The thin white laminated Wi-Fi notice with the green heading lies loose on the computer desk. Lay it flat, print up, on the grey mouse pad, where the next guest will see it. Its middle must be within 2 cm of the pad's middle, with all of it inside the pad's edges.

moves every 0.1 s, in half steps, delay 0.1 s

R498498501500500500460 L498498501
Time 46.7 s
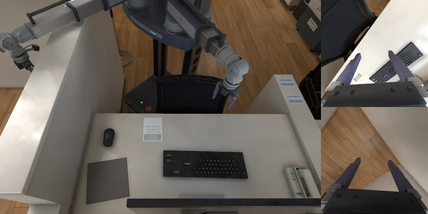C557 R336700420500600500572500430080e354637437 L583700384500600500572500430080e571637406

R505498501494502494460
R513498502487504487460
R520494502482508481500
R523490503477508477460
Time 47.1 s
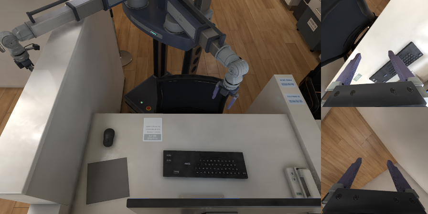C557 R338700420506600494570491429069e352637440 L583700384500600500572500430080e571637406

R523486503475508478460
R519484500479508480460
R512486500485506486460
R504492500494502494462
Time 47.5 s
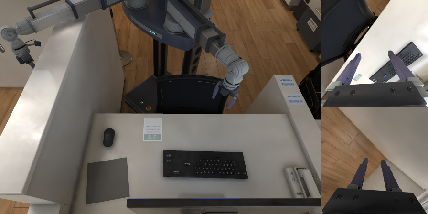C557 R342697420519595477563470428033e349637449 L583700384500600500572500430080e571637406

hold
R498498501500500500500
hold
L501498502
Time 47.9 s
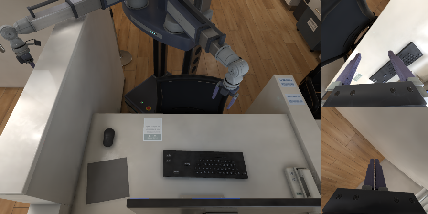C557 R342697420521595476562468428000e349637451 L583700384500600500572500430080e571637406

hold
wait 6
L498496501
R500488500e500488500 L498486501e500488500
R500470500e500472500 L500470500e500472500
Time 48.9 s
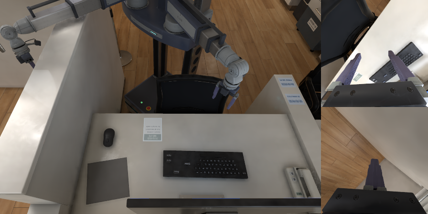C557 R342697420521595476562468428000e349637451 L583700384500600500572500430080e571637406

R499454503e497460502 L500454500e500460500
R499444503e496454505 L500444500e500454500
R499444503e498454504 L498442501e500454500
R498450501e499454498 L498448501e498454501
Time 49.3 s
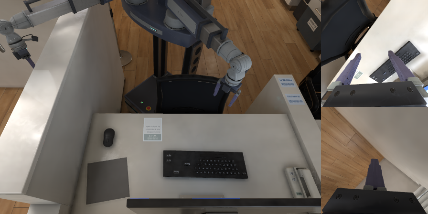C557 R342689420521595475562468429000e348630451 L583692384500600500572500430080e572630406

R500462500e502462496 L499460503e500462500
hold
hold
hold
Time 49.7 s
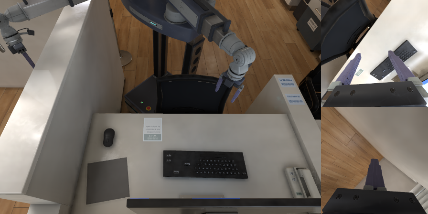C557 R343681420521595476562468428000e349622451 L583685384500600500572500430080e571622406

hold
hold
R502488496489500493500 L511498503500498500500
R504476491476502486500 L525498506502494499500
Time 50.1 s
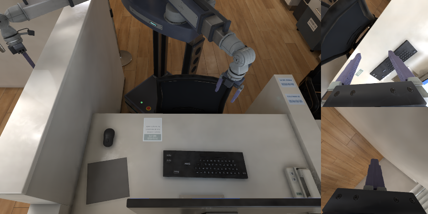C557 R343682419521594475562467429000e349622451 L583685384500600500572500430080e571622406

R505460485464506482500 L538498510501492497500
R509444481455508478500 L545498513501492497500
R510430478449508477500 L551498516501490497500
R511418479449506477500 L552498518501490497500
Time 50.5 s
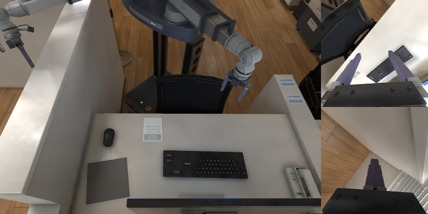C557 R344673416531580449553441439000e345622461 L592685386501600501575500434080e577622407

R517410478447506478500 L551498519502490496500
R525402476447504478500 L549498520502490496500
R545394471447500478500 L549498520501488497500
R562392468449496477500 L549498520501490497500
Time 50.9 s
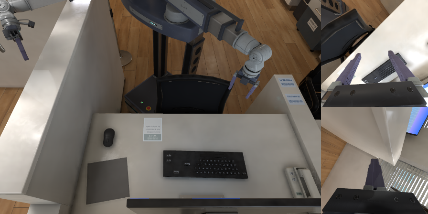C557 R349654411539550423540415465000e345622472 L603685389503600502580499440080e585622408

R584400465456490480500 L547498521503490498500
R599412463461486481500 L548498523503490498500
R609428461470484485500 L546498524502490496500
R617444461478480487500 L547498525501490497500
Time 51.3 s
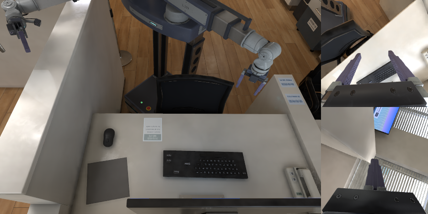C557 R366635403550520416530405495000e354622471 L613685394504600504585499447080e594622410

R621460461485478490500 L546498526501490497500
R622472463490478492500 L544496527502490496500
R623484465496476493500 L545496529503490498500
R621494466500476496500 L545498529503490498500
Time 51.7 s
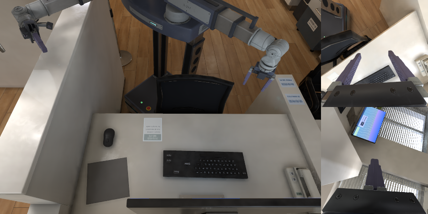C557 R392628394563508423523403508000e369622461 L623685399506600505588497453080e601622414

R622504467502476499500 L543498530502490496500
R623510469505476501500 L542496531501490497500
R623518472509476504500 L542496531502490499500
R618526472513478506500 L540496532503492498500
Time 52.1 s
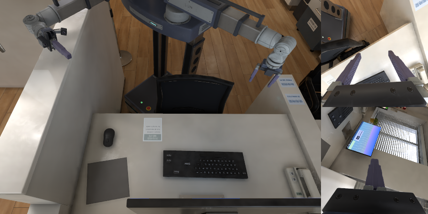C557 R418629386576510435521403509000e384622448 L633685405506600507592497460080e609622417

R619534474515478510500 L541498534502492496500
R615540474516480511500 L539498535502490496500
R614546477518480515500 L540496537502490499500
R612552478520480518500 L538496538502490499500
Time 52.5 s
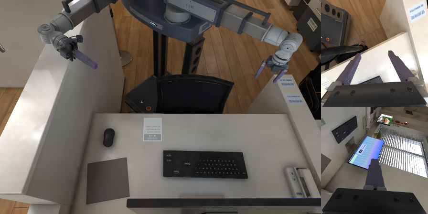C557 R444636380583522450527404502000e401622435 L642685412507599509594496466080e616622421

R610560477520480523500 L537496539503490498500
R605564477521482525500 L536496537503490498500
R601568478522486529500 L536496537503490498500
R600574476522486533500 L535496540501492497500
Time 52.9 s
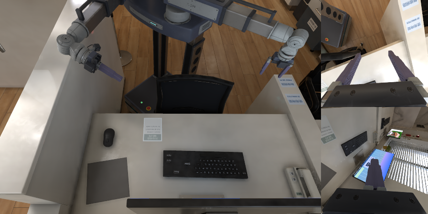C557 R467649374584543466543410492000e420622421 L650685419507599512596496473080e624622426

R595576476521488539500 L534496542501492497500
R590576475520490542500 L532496542503490498500
R576568476516492539500 L528496535503492498500
R563556477511494535500 L523496531502494499500
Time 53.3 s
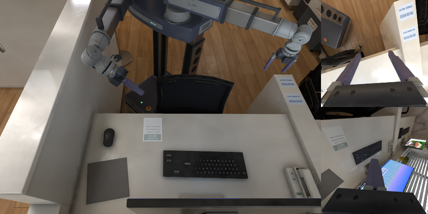C557 R488665368571568482566427484000e444622406 L658684428508599514598495479080e630622432

R548542483507496528500 L517496525502494499500
R532528488503498521500 L510496517
R517514493503498512500 L503496510
R503504498
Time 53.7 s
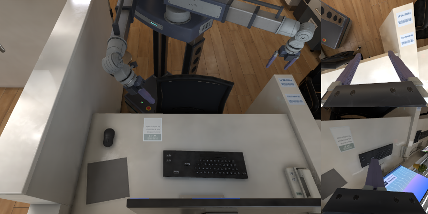C557 R497673364557581487579442482000e461622398 L662684432508599515598495482080e634622435

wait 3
R498498501
hold
L496496500
hold
